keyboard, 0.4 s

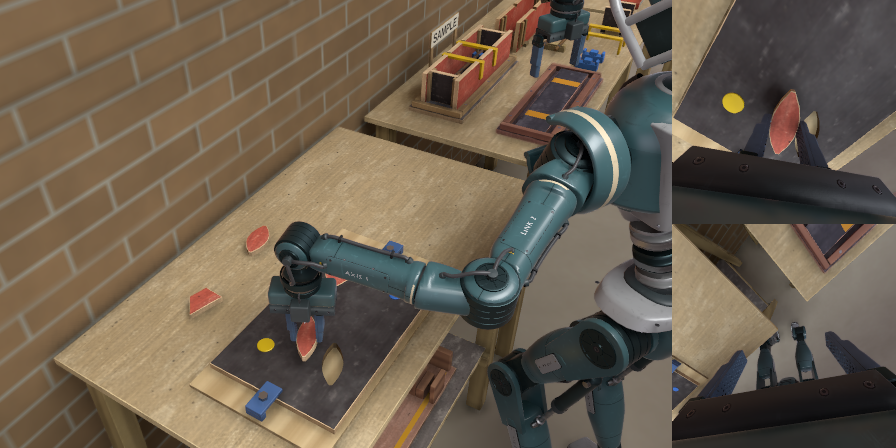R 486 647 1397, 0 100 0, 88 0 47, 110. L -79 866 788, 0 100 2, 100 0 -9, 35. Base. Camera 1790, -2 62 79, 100 3 0

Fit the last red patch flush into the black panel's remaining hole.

L> a11 s22 x35
